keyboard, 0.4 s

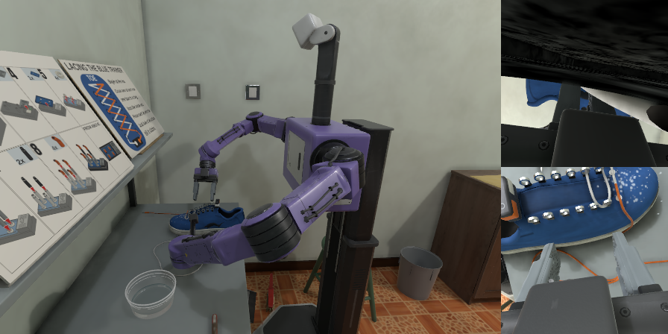R -183 469 1002, -4 79 -61, -100 0 6, 60. L -134 549 804, 18 45 87, -98 0 20, 14. Base. Camera 567, 1 31 95, 100 -2 0

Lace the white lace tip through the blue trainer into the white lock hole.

L> f1
